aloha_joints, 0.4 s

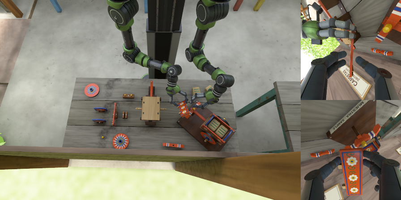R joints -59 -6 114 -42 -89 -34, 414 126 182, 60 53 -60, -38 85 37, 47, tips 0 -30 145, 12 34 146, -12 34 147. L joints 23 -7 129 29 -96 -122, 441 192 257, 18 -82 -54, 60 52 -60, 21, tips 0 19 145, 12 -18 146, -12 -18 146. Torso joints 728. Base. Camera 811 -57 1302, -35 -2 -94, -2 100 -2
[0.401, -0.129, 2.251, 0.499, -1.672, -2.123, 0.16, 0.000, 0.019, 0.145, 0.012, -0.018, 0.146, -0.012, -0.018, 0.146, -1.032, -0.109, 1.992, -0.739, -1.550, -0.601, 0.37, 0.000, -0.030, 0.145, 0.012, 0.034, 0.146, -0.012, 0.034, 0.147, 0.728, 0.000, 0.000, 0.000]

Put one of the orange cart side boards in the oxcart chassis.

[0.339, -0.134, 2.227, 0.458, -1.638, -2.071, 0.17, 0.000, 0.020, 0.145, 0.012, -0.019, 0.146, -0.012, -0.019, 0.146, -1.033, -0.109, 1.993, -0.740, -1.550, -0.601, 0.26, 0.000, -0.018, 0.142, 0.012, 0.023, 0.144, -0.012, 0.023, 0.144, 0.728, 0.000, 0.000, 0.000]
